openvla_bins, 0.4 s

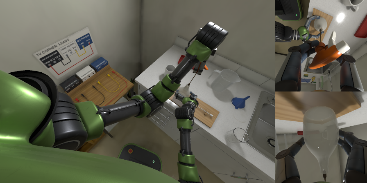R 329 10 806, 3 -51 86, -100 -4 2, 80, tips 0 -49 145, 12 50 146, -12 47 147. L 323 -121 610, 17 56 81, 45 -78 44, 17, tips 0 18 144, 12 -14 145, -12 -19 145. Base. Camera 773, 0 -52 -85

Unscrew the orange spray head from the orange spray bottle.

128 128 128 128 128 128 132 128 128 128 128 128 128 128 128 128 128 124 123 128 128 128 5 128 128 128 128 128 128 128 128 128 128 128 128
